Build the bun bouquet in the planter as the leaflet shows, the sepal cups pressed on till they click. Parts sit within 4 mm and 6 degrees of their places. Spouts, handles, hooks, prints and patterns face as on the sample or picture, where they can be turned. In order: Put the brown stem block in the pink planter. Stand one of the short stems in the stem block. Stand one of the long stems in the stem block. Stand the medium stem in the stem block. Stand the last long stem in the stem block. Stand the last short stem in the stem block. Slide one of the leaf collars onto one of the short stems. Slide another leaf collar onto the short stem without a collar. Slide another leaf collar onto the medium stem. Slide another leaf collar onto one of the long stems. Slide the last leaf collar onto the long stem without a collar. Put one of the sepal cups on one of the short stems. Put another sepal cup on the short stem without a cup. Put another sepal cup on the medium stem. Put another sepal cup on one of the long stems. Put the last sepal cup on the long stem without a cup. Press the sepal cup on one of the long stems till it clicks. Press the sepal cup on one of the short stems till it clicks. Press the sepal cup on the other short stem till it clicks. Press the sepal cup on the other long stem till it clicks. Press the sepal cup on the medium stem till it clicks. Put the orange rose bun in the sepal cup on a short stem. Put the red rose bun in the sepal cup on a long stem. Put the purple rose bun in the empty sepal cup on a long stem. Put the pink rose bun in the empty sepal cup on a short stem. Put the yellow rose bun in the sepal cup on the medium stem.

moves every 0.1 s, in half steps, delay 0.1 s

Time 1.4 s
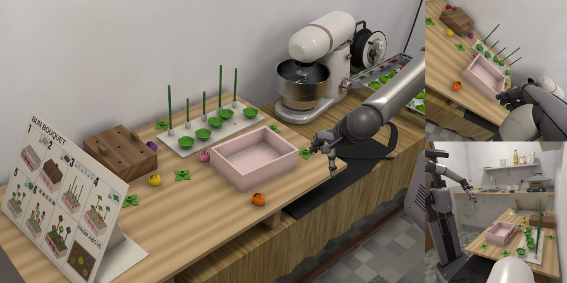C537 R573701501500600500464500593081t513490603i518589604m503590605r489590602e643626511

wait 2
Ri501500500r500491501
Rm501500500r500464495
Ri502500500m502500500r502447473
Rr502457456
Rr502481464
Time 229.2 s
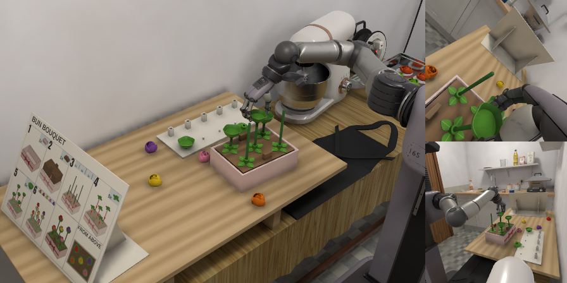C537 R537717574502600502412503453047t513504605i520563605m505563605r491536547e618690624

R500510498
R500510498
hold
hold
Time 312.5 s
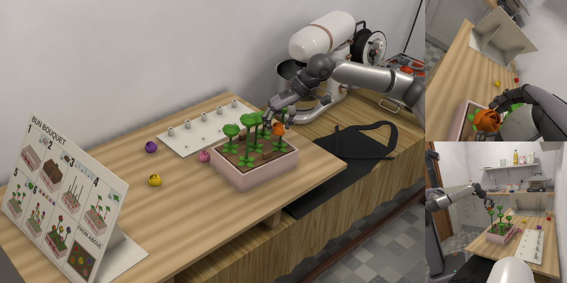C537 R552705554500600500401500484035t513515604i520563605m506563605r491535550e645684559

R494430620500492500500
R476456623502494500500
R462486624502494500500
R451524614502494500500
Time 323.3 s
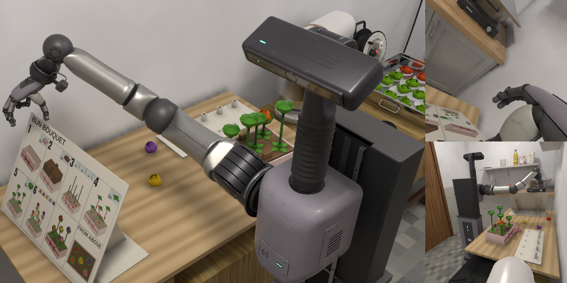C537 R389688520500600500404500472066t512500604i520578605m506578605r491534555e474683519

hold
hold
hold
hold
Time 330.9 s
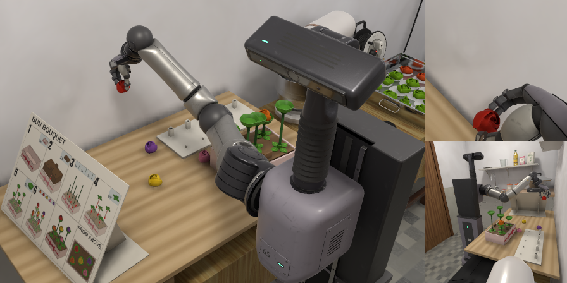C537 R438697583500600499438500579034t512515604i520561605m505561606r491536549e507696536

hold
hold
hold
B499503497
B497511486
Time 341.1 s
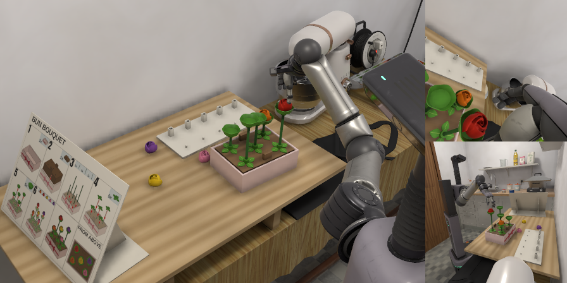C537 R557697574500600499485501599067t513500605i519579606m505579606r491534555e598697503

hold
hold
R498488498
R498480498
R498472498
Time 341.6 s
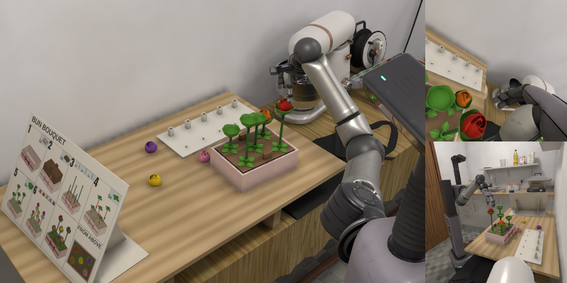C537 R557695574500600499485501599067t513500605i519579606m505579606r491534555e598696504

R498470498e498476504
R498476496
hold
hold
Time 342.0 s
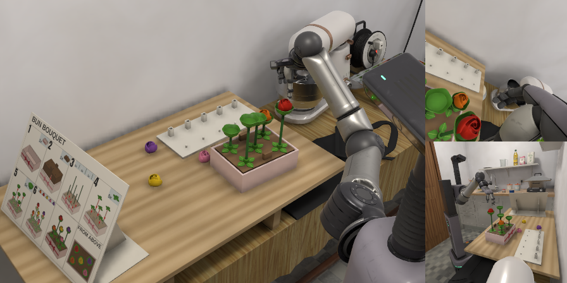C537 R557692574500600499485501599067t513500605i519579606m505579606r491534555e598693504

hold
hold
B503498500
B513495499
B526489498
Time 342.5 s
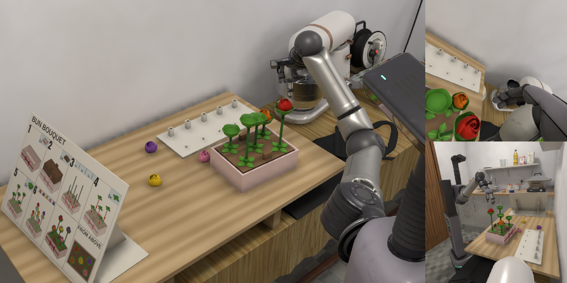C537 R556691574500600499485501599067t513500605i519579606m505579606r491534555e596693505

R490500500 B539484497
B549479497
B555477497
B557476496
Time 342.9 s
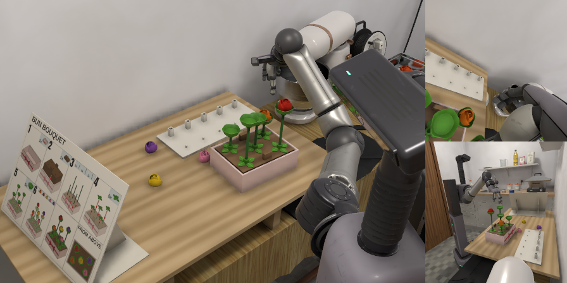C537 R539691578500600499486501599067t513500605i519579606m505579606r491534555e576693509

B555477496
B550479497
B541483498
B530488498
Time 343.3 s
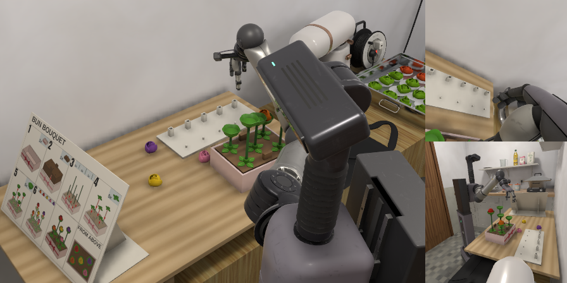C537 R516692584500600499487501599067t513500605i519579606m505579606r491534555e554693513

B516494499
hold
hold
hold
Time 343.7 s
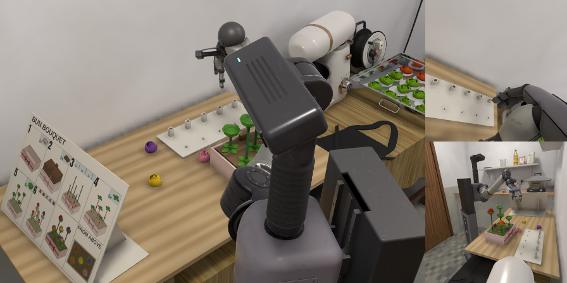C537 R510691585500600499488501599067t513500605i519579606m505579606r491534555e550693514

hold
hold
hold
hold
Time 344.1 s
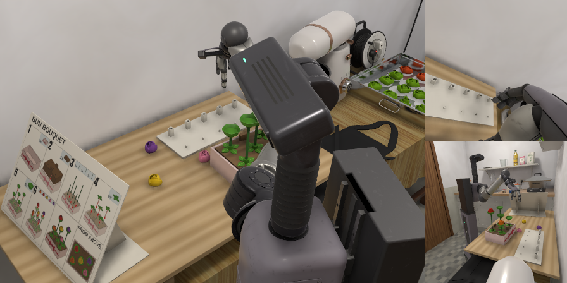C537 R511691585500600499487501599067t513500605i519579606m505579606r491534555e550693514

hold
R488508499
R476522499500498500500
R454544502500496500500
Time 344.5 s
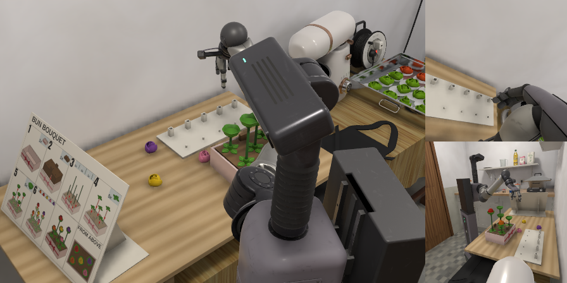C537 R510693585500600499487501599067t513500605i519579606m505579606r491534555e550693514

R434564503
R418580506500494500500
R410590506502494500500
R406594506502492500500
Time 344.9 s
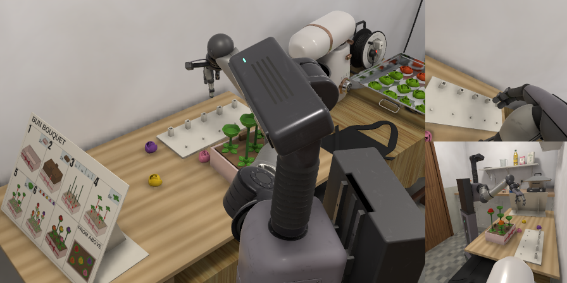C537 R499704586500600499485501599067t513500605i519579606m505579606r491534555e547696515

R404596505502492500500
R404596505500492500500e456518508
R406596508500494500500e449512510
R404596507500494502500
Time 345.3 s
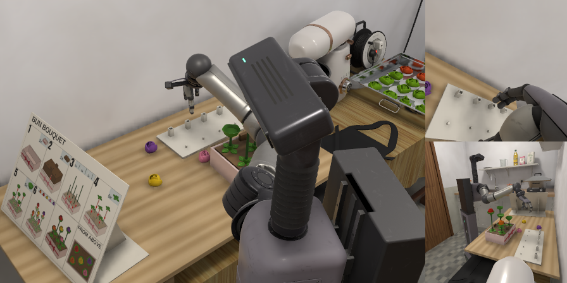C537 R483720588500600499481501598067t513500605i519579606m505579606r491534555e541698516

R406596508502494500500
R406596506502492502500
R406596506502492500500
R408594506500492500500
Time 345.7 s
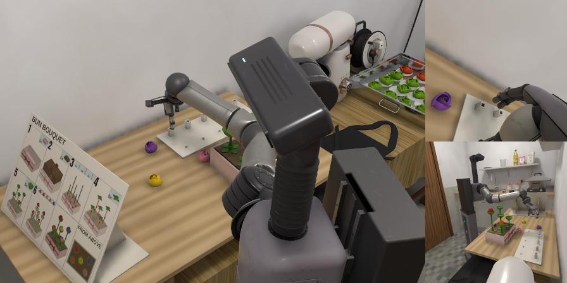C537 R468736589500600500477500597067t513500605i519579606m505579606r491534555e532697518

R414586506500494500500
R432568505
R452546506502498502500
R474524503
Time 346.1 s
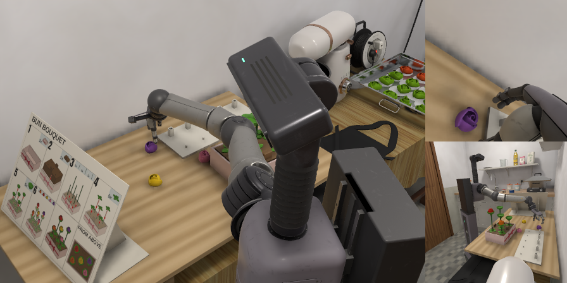C537 R456749590501600499474501597067t513500605i519579606m505579606r491534555e519694518

hold
hold
hold
hold
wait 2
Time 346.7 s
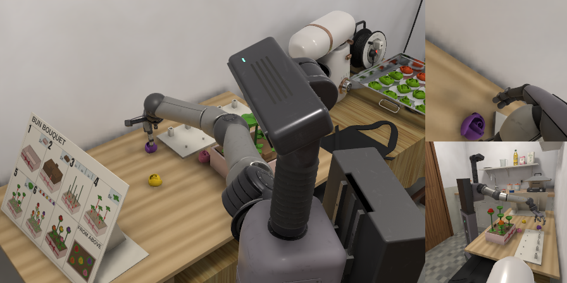C537 R454750591500600500474500597067t513500605i519579606m505579606r491534555e517693518

hold
R502498496
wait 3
R506506498t500503500i501498500m500496500
R510518500t500504500i501497500
R510532500m500495500
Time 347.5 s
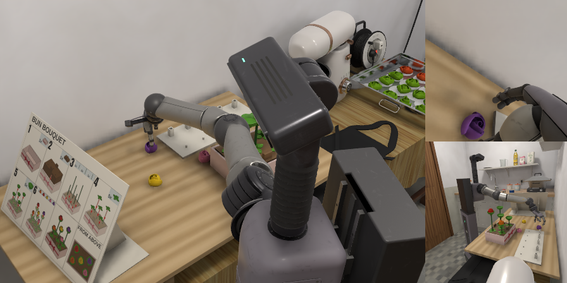C537 R455751591500600500474500597062t513502605i520577606m505576606r491534555e517693518

R506540500t500503500i500497500m500495500
R500540498t500504500i500497500m500495500
R500532498m500495500
R502520498t500503500i500497500m500495500
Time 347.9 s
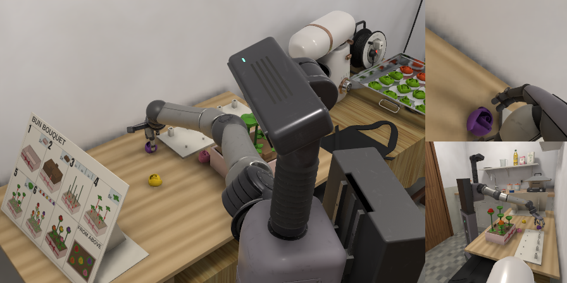C537 R456758591500600500474500597054t513506605i520574606m505570606r491534555e515692518

R502508498t500503500m500495500
Rt500503500i500497500m500494500
Rt500504500i500497500m500494500
Ri500497500m500494500
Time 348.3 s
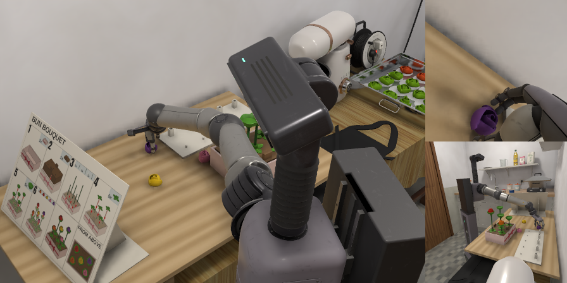C537 R456759591500600500474500597046t513509605i520570606m505564606r491534555e514692518

Rt500504500i500497500m500494500
Rt500499500i500496500m500499500
Ri500495499
Ri500494500
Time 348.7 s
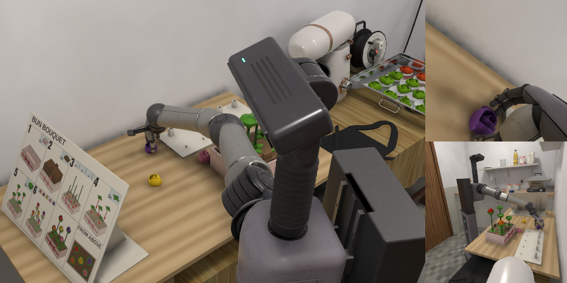C537 R456759591500600500474500597043t513509605i520566606m505562606r491534555e514692518

Ri500494500
Ri500495500
hold
Rt500505500m500496499
Rt500507500r500500498
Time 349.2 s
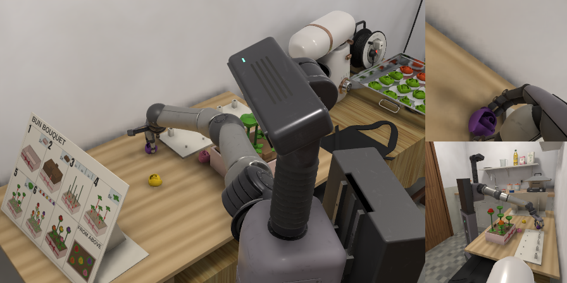C537 R456759591500600500474500597040t513508605i520561606m505560606r491534555e514692518

Rt500506500
Rr500500497
hold
Rr500501498
R500490496
R500476496
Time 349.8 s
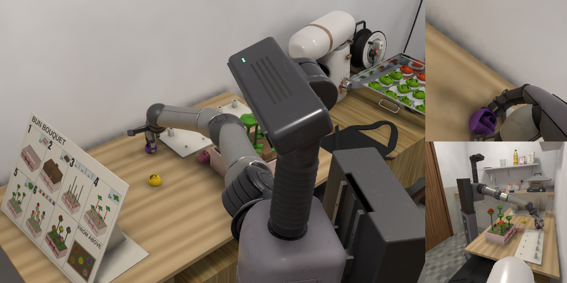C537 R456759591500600500474500597038t513510605i520561606m505560606r491535551e514692518

R500452492500498500500t500505499i499496499m500496499
R499420488500496500500
R499394478500492500500
R498374466500492500500e546512502
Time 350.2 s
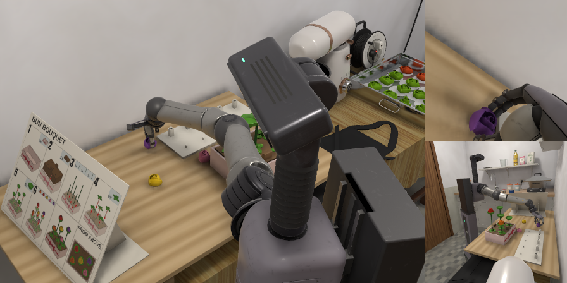C537 R455749589500600500472500596037t513510604i520560605m505559605r491535551e519693518

R496368450502490500500e542516502
R495368438502490500500t500507500r500500499
R494374426502490500500i500497500m500497499
R492380416500490498500r500500499
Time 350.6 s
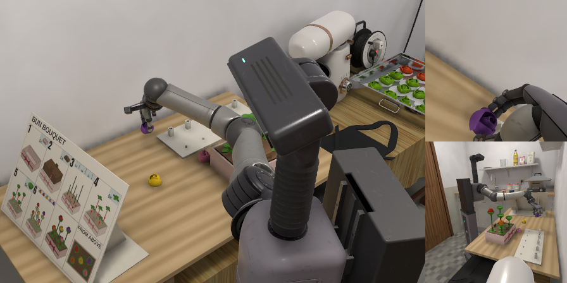C537 R454729581500600500467500594036t513511605i520559605m505558605r491535551e526696518

R488388405500490498500r500500499
R487394399500490498500
R485400393500490500500
R485406387498490500500
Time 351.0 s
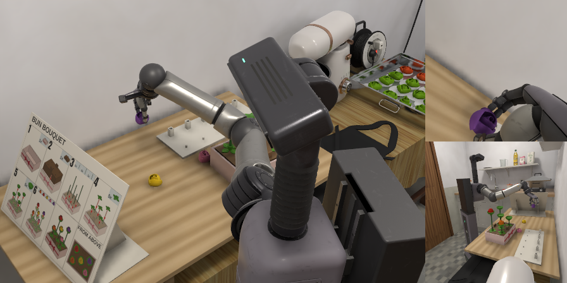C537 R453712566500600501462499592035t513511605i520559605m505558605r491535550e528695518

R483412385498490500500
R484418383498490500500
R485430395
R488446413500492500500
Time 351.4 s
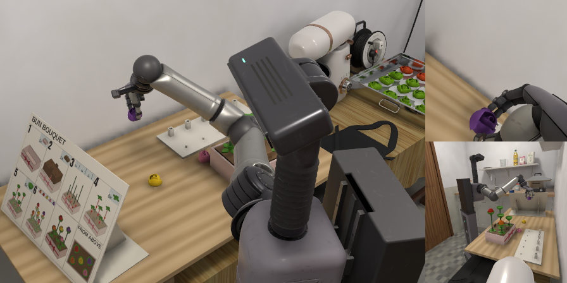C537 R450698549500600500457499590035t513512605i520559605m505558605r491535550e525693519

R493464442
R496480468
hold
R498498494498500498500
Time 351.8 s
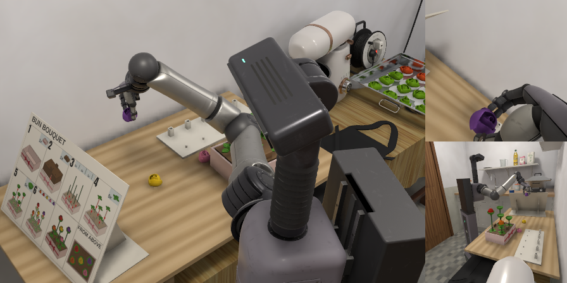C537 R450694542500600501455499589034t513512605i520559605m505558605r491535550e524692519

hold
hold
B500500499
B501502492
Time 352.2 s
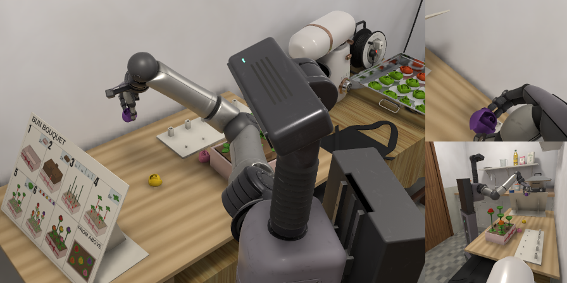C537 R450694541500600500455500589034t513512605i520559605m505558605r491535550e523692519

R500498498 B503506480
B506510464
B509513451
B511515440
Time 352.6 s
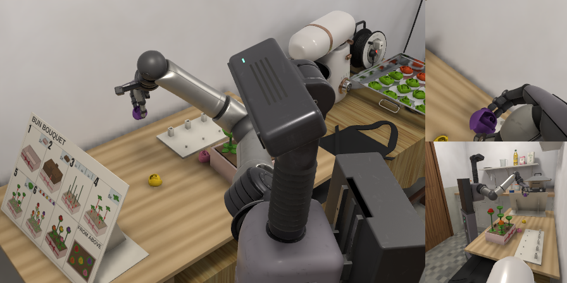C537 R461694546500600500464500593034t513512605i520559605m505558605r491535550e532692517

B513517432
B514519426
B514519425
B513518427
